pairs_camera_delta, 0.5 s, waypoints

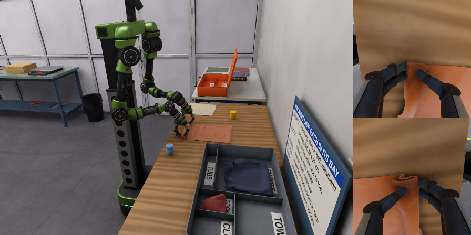R 42 126 1679, 14 90 41, -95 0 32, 23, tips 0 -20 145, 12 20 147, -12 21 147. L 94 45 1848, 12 91 39, 98 -4 -19, 18, tips 0 17 143, 12 -18 145, -12 -18 145. Base. Camera 849, -5 -90 -42

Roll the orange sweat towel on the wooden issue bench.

R: position x=+0 y=+2 z=+1 rotation rx=+0.1 ry=-0.1 rz=+0.2 grip=-2 thumb thumb_x=+0 thumb_y=+2 thumb_z=+2 index index_x=+0 index_y=-4 index_z=+0 middle middle_x=+0 middle_y=-6 middle_z=+0 | L: position x=+0 y=+1 z=+1 rotation rx=+0.0 ry=-0.1 rz=+0.2 grip=+5 thumb thumb_x=+0 thumb_y=+3 thumb_z=+3 index index_x=+0 index_y=+3 index_z=+1 middle middle_x=+0 middle_y=+3 middle_z=+1 | base forward=+0 left=+0 turn_left=+0.0
